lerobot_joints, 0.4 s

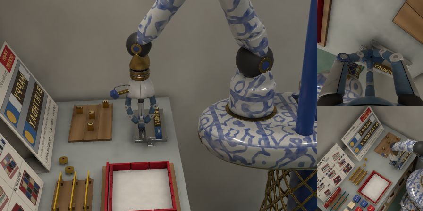R joints -23 19 -27 129 16 35 76, 407 0 79, 0 1 -100, -2 -100 -1, 18, tips 0 -16 146, 15 8 146, -16 9 146. Torso joints 528. Base. Camera 454 1406 851, -6 -89 -46, -100 8 -2
{"j1.pos": -23.5, "j2.pos": 19.2, "j3.pos": -26.6, "j4.pos": 128.6, "j5.pos": 15.6, "j6.pos": 35.0, "j7.pos": 76.3, "grip.pos": 13, "thumb_x.pos": 0.0, "thumb_y.pos": -15.6, "thumb_z.pos": 145.6, "index_x.pos": 15.3, "index_y.pos": 8.4, "index_z.pos": 146.1, "middle_x.pos": -15.7, "middle_y.pos": 8.6, "middle_z.pos": 146.4, "t1.pos": 527.6, "forward.pos": 0.0, "left.pos": 0.0, "turn_left.pos": 0.0}

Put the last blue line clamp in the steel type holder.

{"j1.pos": -22.2, "j2.pos": 20.3, "j3.pos": -26.5, "j4.pos": 129.2, "j5.pos": 16.2, "j6.pos": 33.9, "j7.pos": 75.1, "grip.pos": 2, "thumb_x.pos": 0.0, "thumb_y.pos": -9.3, "thumb_z.pos": 143.4, "index_x.pos": 3.5, "index_y.pos": 4.1, "index_z.pos": 140.3, "middle_x.pos": -3.8, "middle_y.pos": 3.4, "middle_z.pos": 140.5, "t1.pos": 527.6, "forward.pos": 0.0, "left.pos": 0.0, "turn_left.pos": 0.0}
